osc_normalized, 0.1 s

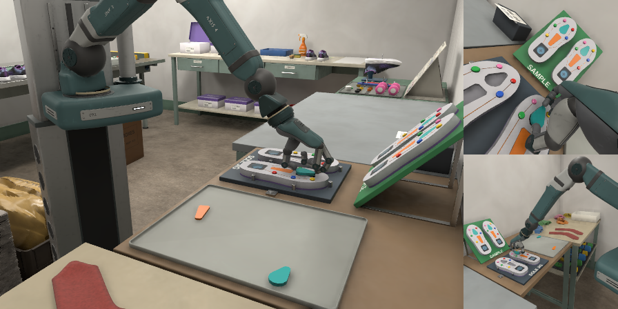R 610 313 35, 0 1 -100, 88 47 1, 26, tips 16 19 106, 16 76 108, 6 44 67. Camera 1171 -352 388, -74 58 -34, 62 79 0

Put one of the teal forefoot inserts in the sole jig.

[-0.001, 0.002, -0.012, 0.000, 0.000, 0.000, 0.77, 0.000, 0.000, 0.000, 0.000, 0.000, 0.000, 0.000, 0.000, 0.000]
